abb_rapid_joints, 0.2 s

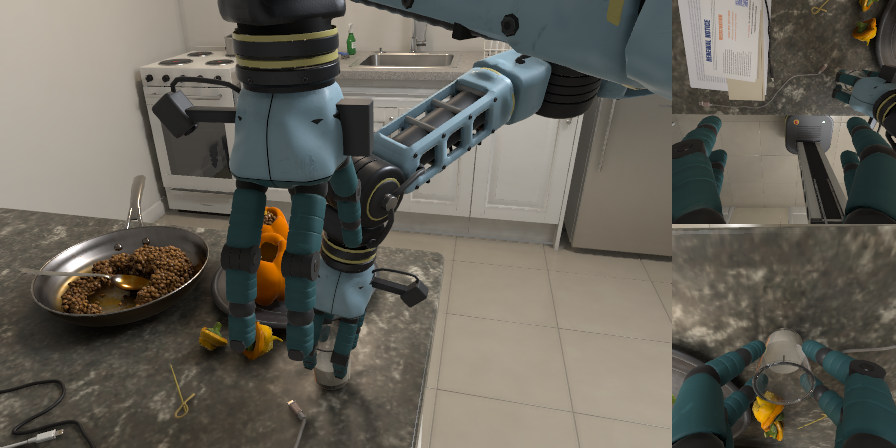R joints 89 -13 -113 42 -83 69 146, 572 71 47, 18 0 -98, 0 100 0, 33, tips 19 -24 131, 19 24 131, -19 25 131, -19 -25 131. L joints 112 42 -100 80 -75 98 -52, 535 237 265, 0 0 -100, 0 -100 0, 112, tips 19 66 131, 19 -66 131, -19 -66 131, -19 66 131. Torso joints 777. Camera 427 519 457, 25 -85 -46, -96 -26 -4
T_ROB_R: MoveAbsJ [88.9,-13.1,-112.5,42.0,-82.7,68.5,146.1], vmax, fine, tool0;
T_ROB_R: g_MoveTo 32.7;
T_ROB_R: Set_thumb [18.6,-24.4,131.0];
T_ROB_R: Set_index [18.6,24.4,131.1];
T_ROB_R: Set_middle [-18.6,24.7,131.2];
T_ROB_R: Set_ring [-18.6,-25.0,131.2];
T_ROB_L: MoveAbsJ [112.5,41.8,-99.7,79.9,-74.6,98.2,-52.1], vmax, fine, tool0;
T_ROB_L: g_MoveTo 111.7;
T_ROB_L: Set_thumb [18.6,66.1,131.0];
T_ROB_L: Set_index [18.6,-66.1,131.0];
T_ROB_L: Set_middle [-18.6,-66.1,131.0];
T_ROB_L: Set_ring [-18.6,66.1,131.0];
Set_torso [777.0];

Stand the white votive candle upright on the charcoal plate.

T_ROB_R: MoveAbsJ [89.9,-12.7,-112.1,42.8,-82.4,69.2,146.2], vmax, fine, tool0;
T_ROB_R: g_MoveTo 16.6;
T_ROB_R: Set_thumb [18.6,-18.1,129.0];
T_ROB_R: Set_index [18.6,13.0,127.6];
T_ROB_R: Set_middle [-18.6,12.7,127.6];
T_ROB_R: Set_ring [-18.6,-13.6,127.7];
